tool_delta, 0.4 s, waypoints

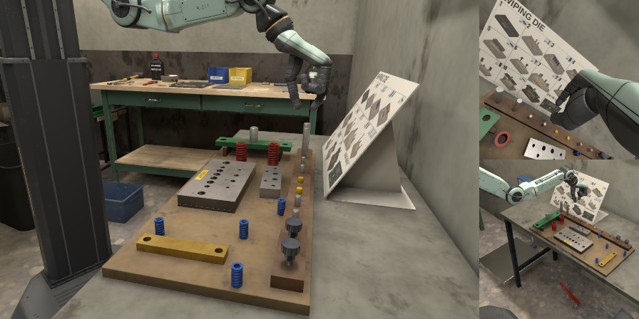R 161 117 754, 0 100 0, 97 0 -26, 8, tips 19 37 149, 21 75 150, 8 53 89, -13 48 80. Base. Camera 321, 0 33 94, 100 -2 0

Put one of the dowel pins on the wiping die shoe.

R563504500500500499500t500500499i500500500m500499500r500500499 B500500458
